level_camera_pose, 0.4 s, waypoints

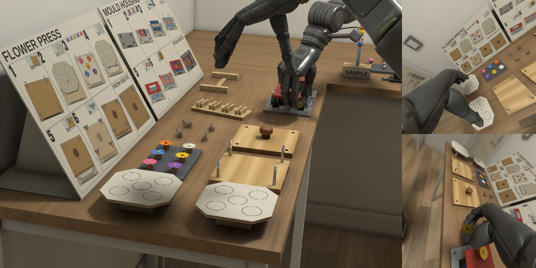R 253 488 1467, 0 100 0, -72 0 -69, 19, tips 16 29 124, 24 63 125, 7 63 126, -10 41 60, -21 40 55. L 104 282 1054, 0 100 0, 97 0 -25, 96, tips 15 12 123, 21 -106 124, 4 -106 125, -13 -107 122, -28 -104 102. Base. Camera 1340, 1 37 93, 100 -3 0
R563622617500600500428500431019t500500500i500500500m500500500r500500500l500500500 L526570514500600500597500475096t500500500i500500500m500500500r500500500l500500500 B500500500

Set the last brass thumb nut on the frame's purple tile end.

R566611635500600500457500410004t500513496i499495498m499493497r500501497l500501497 L526571514500600500597500475096 B500500501
